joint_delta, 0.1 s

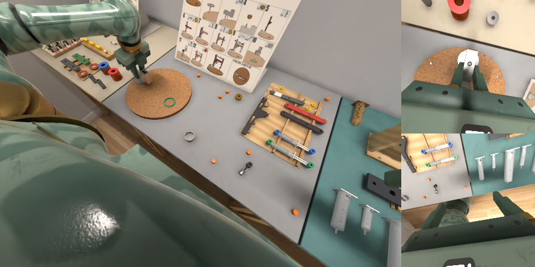R joints 126 58 -75 134 -106 132 -146, 347 -222 256, 0 0 -100, 0 -100 0, 110. L joints 96 87 -90 112 107 -108 -31, 427 514 55, 1 26 -96, 100 -1 0, 22. Torso joints 205. Base. Head 34 63. Camera 179 36 437, 37 26 -89, 57 -82 0

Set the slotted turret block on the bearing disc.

L495499497498491510497478 B500500500 E499500
